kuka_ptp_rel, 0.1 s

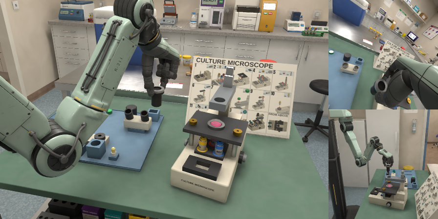R joints 47 24 122 9 -108 -6, 486 -361 272, 2 1 -100, 82 -57 1, 24, tips 20 26 149, 20 85 150, 9 54 76, -13 52 67. Torso joints 743. Camera -233 -367 561, 89 -2 -45, -1 -100 3

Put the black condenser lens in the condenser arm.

PTP_REL {A1 1.43, A2 2.13, A3 -2.41, A4 -0.63, A5 0.47, A6 0.49}
GRIP(9.2)
